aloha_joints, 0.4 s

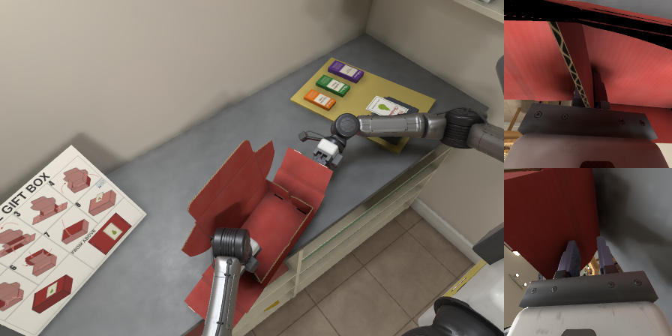R joints 56 26 -69 87 121 -55 19, 503 36 84, -25 90 -37, 10 -35 -93, 29. L joints 34 61 -45 115 71 -91 58, 426 333 22, -3 -11 -99, 25 -96 10, 7. Torso joints 460. Base. Camera 170 409 880, 49 -26 -83, -57 -82 -8
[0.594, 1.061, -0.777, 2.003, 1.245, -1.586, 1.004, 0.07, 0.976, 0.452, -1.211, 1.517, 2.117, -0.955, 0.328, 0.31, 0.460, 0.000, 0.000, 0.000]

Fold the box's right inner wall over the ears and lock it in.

[0.635, 1.015, -0.824, 1.994, 1.194, -1.683, 1.056, 0.00, 1.044, 0.378, -1.303, 1.544, 2.038, -0.864, 0.456, 0.53, 0.460, 0.000, 0.000, 0.000]
